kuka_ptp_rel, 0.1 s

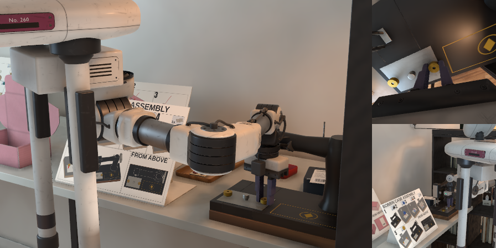R joints 85 90 -93 123 88 -88 24, 613 -159 923, 0 0 -100, 26 -97 0, 23. Torso joints 683. Base. Camera -306 -1258 1505, 50 82 -26, 85 -52 0

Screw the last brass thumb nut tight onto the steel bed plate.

PTP_REL {A1 -0.05, A2 0.23, A3 0.15, A4 -0.02, A5 0.28, A6 -0.06, A7 11.81}
GRIP(0.0)
SET_torso({t1 -1.8})
